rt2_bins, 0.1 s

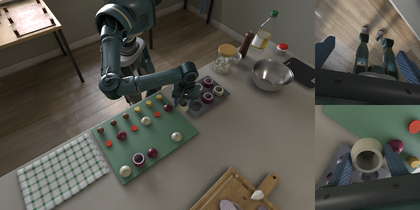R 455 -358 1027, -1 0 -100, -95 -30 0, 56. L 380 163 1231, 0 0 -100, 0 -100 0, 110. Base. Camera 556 -894 1748, -23 54 -81, 92 39 0

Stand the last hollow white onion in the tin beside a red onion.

0 138 143 124 128 129 126 129 128 128 128 128 128 128 0 128 128 128
